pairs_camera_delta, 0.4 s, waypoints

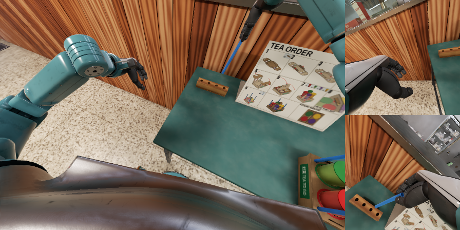R 281 -309 450, -7 53 85, 45 -74 50, 5, tips 15 35 124, 24 56 126, 6 55 125. L -121 -136 474, 34 46 82, 6 86 -51, 41, tips 15 -18 124, 24 -75 125, 6 -75 125. Base. Camera 532, 0 -51 -86

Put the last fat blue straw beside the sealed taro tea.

R: position x=+0 y=-43 z=-73 rotation rx=+0.0 ry=+0.1 rz=-0.1 grip=-4 thumb thumb_x=+1 thumb_y=+2 thumb_z=-1 index index_x=+0 index_y=-2 index_z=+0 middle middle_x=+0 middle_y=-2 middle_z=-1 | L: grip=+1 thumb thumb_x=+0 thumb_y=+0 thumb_z=+0 index index_x=+0 index_y=+0 index_z=+0 middle middle_x=+0 middle_y=-1 middle_z=+0
